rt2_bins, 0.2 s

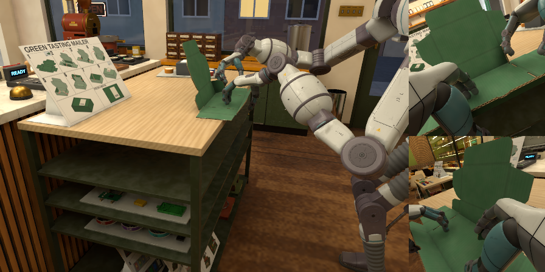R 747 -115 928, -34 58 -74, 84 55 4, 62, tips 22 17 153, 30 99 155, 6 99 154. L 678 60 875, 22 -22 -95, -97 2 -23, 79, tips 22 -9 153, 30 -107 154, 5 -109 155. Base. Camera 469 1294 1240, 26 -88 -39, -96 -29 1

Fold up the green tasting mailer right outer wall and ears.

0 128 128 128 128 128 128 122 128 128 128 128 128 128 129 129 128 128 128 128 128 128 128 90 128 128 128 128 128 128 128 129 128 128 128 128
